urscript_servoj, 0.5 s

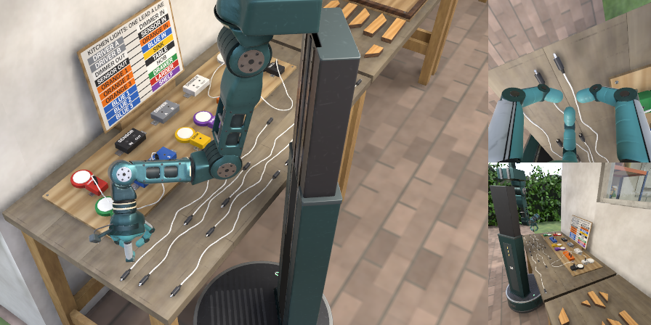R joints -11 4 98 39 -92 105, 397 131 68, 1 0 -100, 2 -100 0, 24, tips 0 -21 137, 18 10 136, -18 10 137. Torso joints 833. Base. Camera 185 1076 1346, -7 -70 -71, -100 9 1
servoj([-0.1914, 0.0670, 1.7136, 0.6806, -1.6135, 1.8327])
rq_move(213)
set_thumb([0.000, -0.021, 0.137])
set_index([0.018, 0.010, 0.136])
set_middle([-0.018, 0.010, 0.137])
set_torso([0.833])
set_base([0.000, 0.000, 0.0000])

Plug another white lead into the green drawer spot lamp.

servoj([-0.2231, 0.0646, 1.6648, 0.6639, -1.5055, 1.9015])
set_thumb([0.000, -0.020, 0.137])
set_index([0.018, 0.011, 0.137])
set_middle([-0.018, 0.011, 0.137])
set_base([0.000, 0.000, 0.0001])
